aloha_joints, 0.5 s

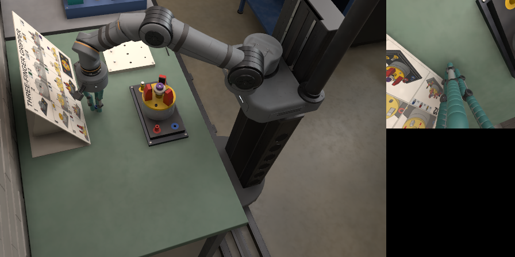R joints -41 67 63 66 -16 60 46, 606 -107 32, 0 0 -100, -100 -3 0, 15. Torso joints 810. Base. Camera 680 738 1138, -29 -49 -82, -93 33 12
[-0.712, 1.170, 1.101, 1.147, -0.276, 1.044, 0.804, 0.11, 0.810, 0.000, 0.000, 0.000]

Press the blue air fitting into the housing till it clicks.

[-0.679, 1.130, 0.875, 1.204, -0.342, 1.249, 0.744, 0.06, 0.810, 0.000, 0.000, 0.000]
